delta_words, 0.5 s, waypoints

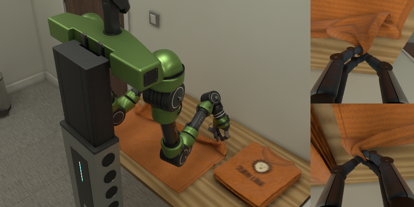R 332 1248 1458, 9 99 10, -69 -2 73, 0, tips 0 -5 146, 12 6 147, -12 5 147. L -6 1183 1769, 12 99 8, -68 2 73, 0, tips 0 3 146, 12 -7 147, -12 1 146. Base. Camera 2109, 0 58 82, 100 0 0

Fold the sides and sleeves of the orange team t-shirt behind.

R right 21 up 2 away 14 tipaway 0 open 1t500528482i500475487m500476487 L right 38 up 17 away 37 tipaway 2 tipright 1t500471481i500525487m500520488 B500500500
